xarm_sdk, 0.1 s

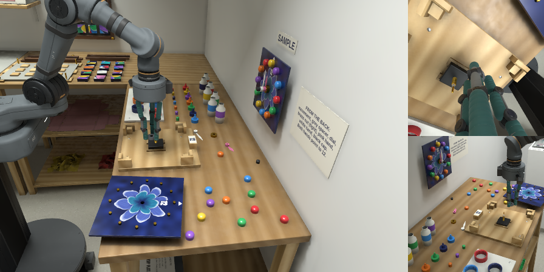R 543 -66 91, 0 0 -100, -19 -98 0, 25. Camera 551 -884 591, 18 83 -52, 98 -17 6
arm.set_servo_cartesian([542.7, -65.8, 90.6, 179.9, -0.2, -10.9])
arm.set_gripper_position(168)

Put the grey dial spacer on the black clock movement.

arm.set_servo_cartesian([553.0, -24.5, 97.2, 180.2, -0.2, -10.8])
arm.set_gripper_position(109)
